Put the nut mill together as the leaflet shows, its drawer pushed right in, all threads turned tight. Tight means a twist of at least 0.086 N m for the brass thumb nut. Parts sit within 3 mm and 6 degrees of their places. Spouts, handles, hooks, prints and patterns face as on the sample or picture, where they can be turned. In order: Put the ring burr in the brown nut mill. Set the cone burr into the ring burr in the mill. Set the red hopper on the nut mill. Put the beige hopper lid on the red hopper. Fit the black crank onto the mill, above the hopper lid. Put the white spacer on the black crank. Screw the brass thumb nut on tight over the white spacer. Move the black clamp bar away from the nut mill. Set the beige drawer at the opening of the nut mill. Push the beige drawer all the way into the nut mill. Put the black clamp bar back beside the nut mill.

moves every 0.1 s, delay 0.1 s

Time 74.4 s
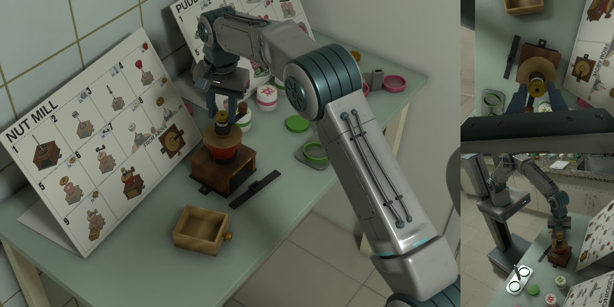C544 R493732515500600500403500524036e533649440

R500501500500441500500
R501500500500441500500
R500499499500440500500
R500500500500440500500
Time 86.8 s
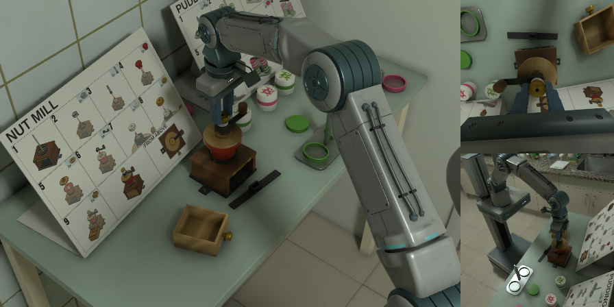C544 R493733515500600500429499430028e539650444

R500500500500560500500
R500500500500560500500
R500500500500560500500
R500500500500560500500
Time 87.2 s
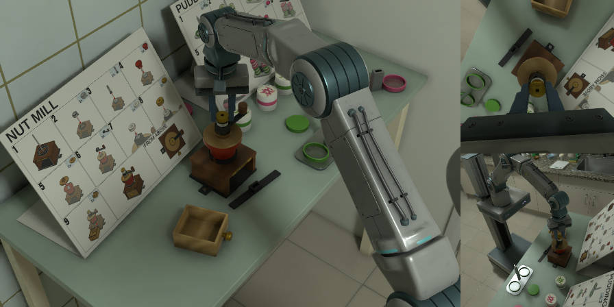C544 R493733515500600500400500504028e535649441

R500500500500560500500
R500500500500559500500
R500500500500559500500
R500500500500560500500
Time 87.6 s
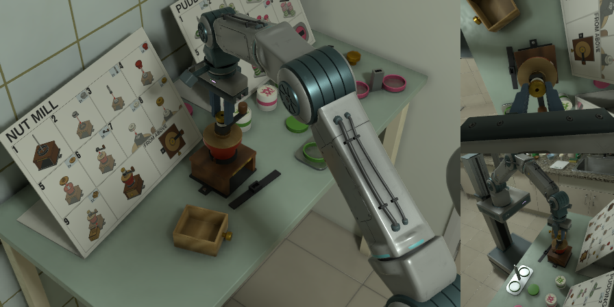C544 R493733515500600500435500576028e530649438

R500500500500560500500
R500500500500560500500
R500500500500560500500
R500500500500560500500e491503496
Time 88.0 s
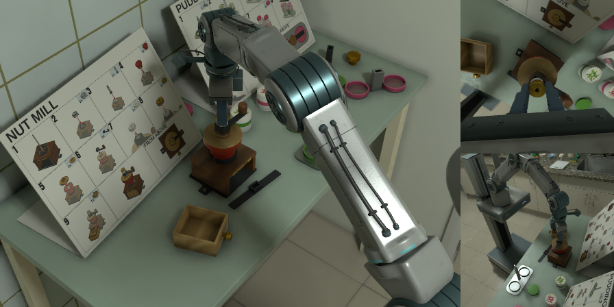C544 R493733515500600500523500597028e523651435

R500500500500558500500
R500500500500552500500
R500500500500544500500
R500500500500527500500
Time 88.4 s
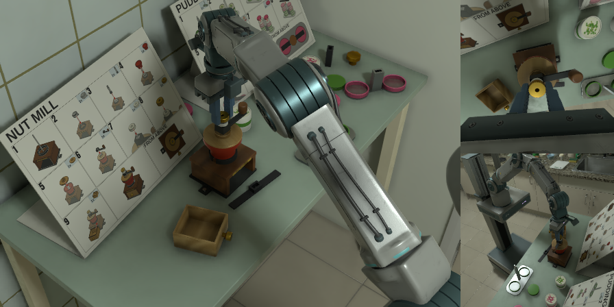C544 R493733515500600500577500563028e521652434

R500500500500511500500
hold
hold
R500500500500500500510
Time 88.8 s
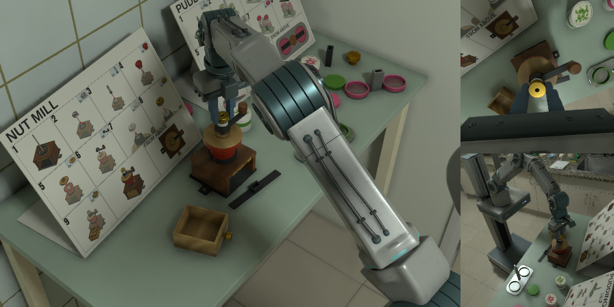C544 R493733515500600500587500550028e519653433

R500500500500500500508
R500500500500497500500
R500500500500481500500
R501499501500464500500
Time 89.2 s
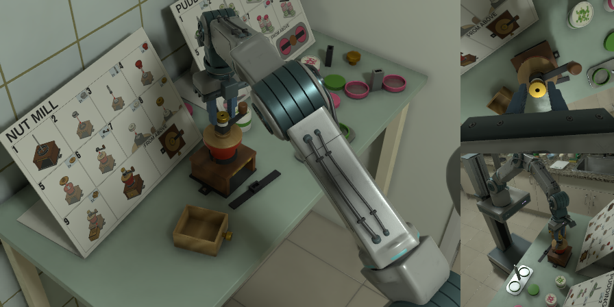C544 R493733515500600500582500557036e520652434

R501499500500450500500
R500500500500444500500
R500501500500441500500
R500500500500440500500
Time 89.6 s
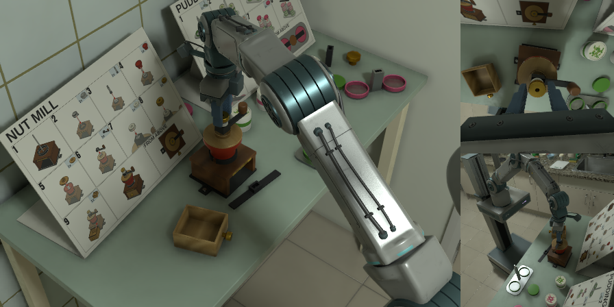C544 R493733515500600500532500595036e523651435

R500499500500440500500
R500499500500440500500
R500500500499440500500
R500500500499440500500
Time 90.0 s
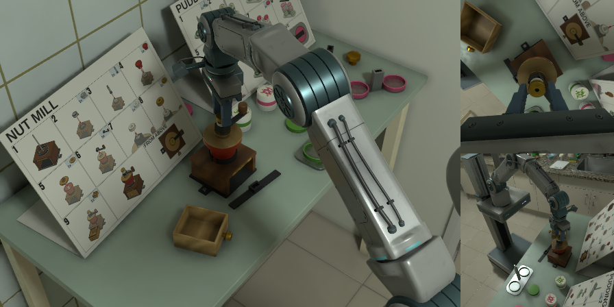C544 R493733515500600500452500588036e528650437

R500500500500440500500
R501500500500441500500
R501500499500441500500
R500500500500440500500
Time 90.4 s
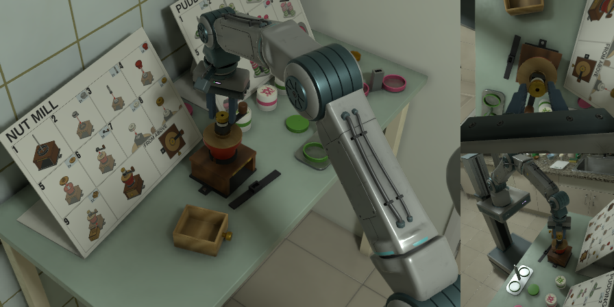C544 R493733515500600500401500515036e533649440

R500500500500440500500
R500500500500440500500
R500500500499440500500
R500500500500440500500
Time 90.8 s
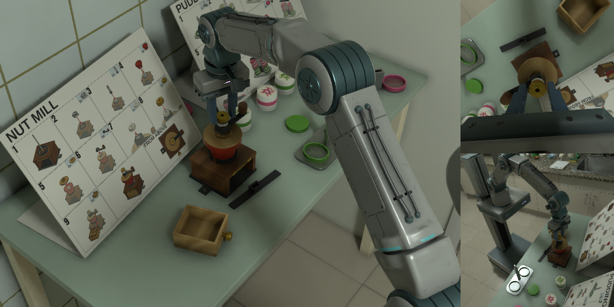C544 R493733515500600500416500445036e537649442

R500500500500441500500
R500500500500441500500
R500500500500440500500
R500500500500440500500
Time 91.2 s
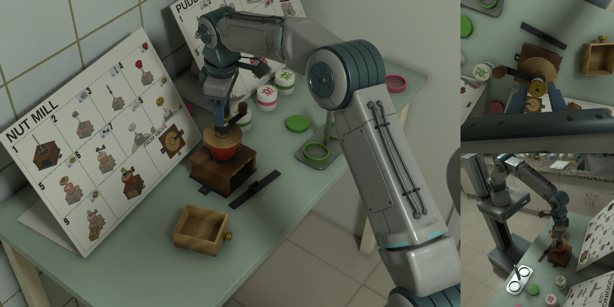C544 R493733515500600500483500401036e541650445

R500500500500440500500e514505509
R500500500500441500500
R501500500500441500500
R500500499500440500500
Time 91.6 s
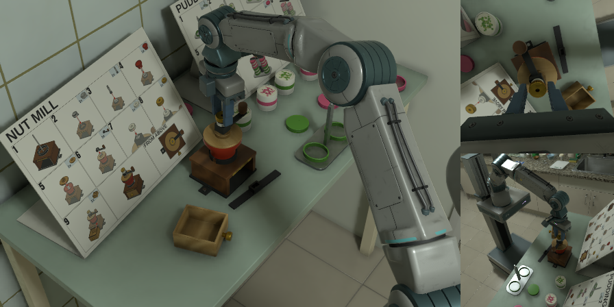C544 R493733515500600499561500421036e546652449

R500500500500440500500
R500500501500440500500
R500500500500440500500
R500500499500442500500
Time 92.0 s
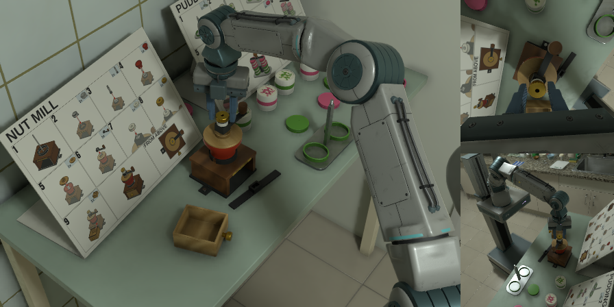C544 R493733515500600499600500491036e550654451

R500500500500447500500
R500500501500456500500
R500500500500473500500
hold
